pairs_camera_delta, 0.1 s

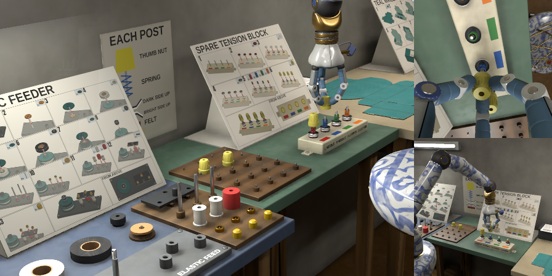R 311 -101 1681, 5 95 32, 8 31 -95, 18, tips 0 -19 146, 14 8 146, -14 8 146. Base. Camera 582, -4 -95 -32

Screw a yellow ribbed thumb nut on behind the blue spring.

position x=+1 y=+13 z=+3 grip=-15 thumb thumb_x=+0 thumb_y=+9 thumb_z=-4 index index_x=-10 index_y=-8 index_z=-6 middle middle_x=+12 middle_y=-7 middle_z=-6 | base forward=+0 left=+0 turn_left=+0.0
